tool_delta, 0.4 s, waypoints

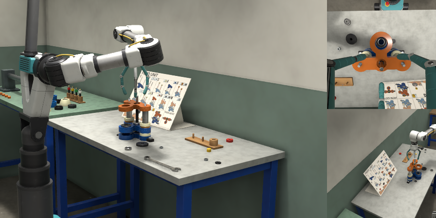R -134 425 2387, 0 100 0, -11 0 99, 92, tips 0 -51 199, 44 26 200, -48 28 199. Base. Camera 644, 0 21 98, 100 -1 0

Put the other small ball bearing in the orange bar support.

R500500500500500500507t500491502i507503501m496502501 B500500500
